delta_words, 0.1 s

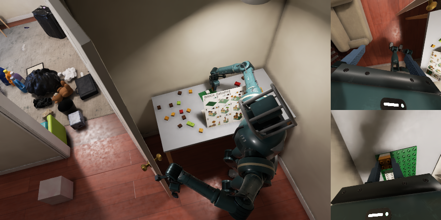R 217 1576 1261, 0 100 1, 34 1 -94, 30. L -99 1134 296, 0 100 0, 21 0 98, 110. Base. Camera 1625, -12 82 55, 99 14 0

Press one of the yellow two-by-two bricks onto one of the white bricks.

R down 10 tipaway 0 close 30 L left 1 away 3 tipaway 0 B500500500
